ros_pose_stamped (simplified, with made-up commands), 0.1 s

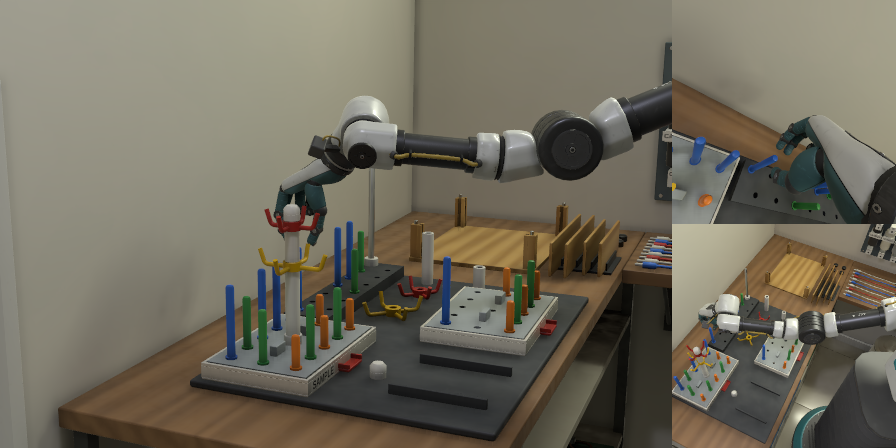R 716 -319 164, 3 -3 -100, 83 -56 4, 26, tips 15 26 124, 24 68 125, 7 67 125, -10 40 66, -21 39 59. Base. Camera 678 1271 541, -1 -98 -22, -100 1 0
pose: {position: {x: 0.7158, y: -0.3195, z: 0.1642}, orientation: {x: 0.884, y: 0.467, z: 0.009, w: 0.020}}
gripper: {position: 0.0261}
thumb: {thumb_x: 0.0149, thumb_y: 0.0263, thumb_z: 0.1242}
index: {index_x: 0.0242, index_y: 0.0675, index_z: 0.1248}
middle: {middle_x: 0.0066, middle_y: 0.0673, middle_z: 0.1250}
ring: {ring_x: -0.0098, ring_y: 0.0404, ring_z: 0.0656}
little: {little_x: -0.0212, little_y: 0.0392, little_z: 0.0592}
base: {forward: 0.0000, left: 0.0000, turn_left: 0.000}

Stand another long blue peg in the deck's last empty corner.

pose: {position: {x: 0.7208, y: -0.3189, z: 0.1443}, orientation: {x: 0.888, y: 0.460, z: 0.012, w: 0.021}}
gripper: {position: 0.0258}
thumb: {thumb_x: 0.0152, thumb_y: 0.0268, thumb_z: 0.1242}
index: {index_x: 0.0242, index_y: 0.0676, index_z: 0.1248}
middle: {middle_x: 0.0066, middle_y: 0.0672, middle_z: 0.1250}
ring: {ring_x: -0.0100, ring_y: 0.0402, ring_z: 0.0653}
little: {little_x: -0.0209, little_y: 0.0392, little_z: 0.0592}
base: {forward: 0.0001, left: -0.0001, turn_left: 0.000}
